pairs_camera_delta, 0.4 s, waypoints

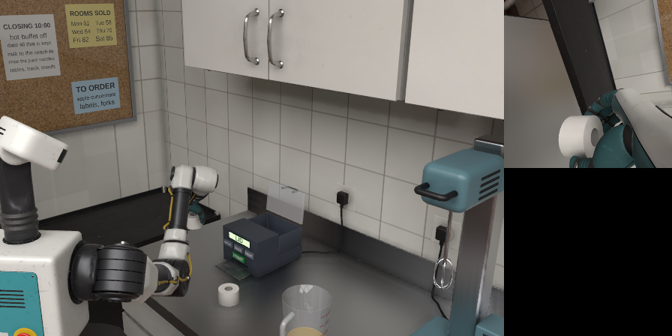R -190 164 1691, 24 70 67, -87 -15 47, 52, tips 15 14 124, 21 82 125, 3 80 125, -12 75 122, -28 77 109. Camera 840, 0 -95 -32

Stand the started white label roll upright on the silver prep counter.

position x=-77 y=+68 z=+5 rotation rx=-0.4 ry=-7.8 rz=-2.2 grip=-15 thumb thumb_x=+0 thumb_y=+17 thumb_z=-3 index index_x=+0 index_y=-10 index_z=-1 middle middle_x=+2 middle_y=-7 middle_z=-2 ring ring_x=-1 ring_y=-2 ring_z=+0 little little_x=+0 little_y=+0 little_z=+0
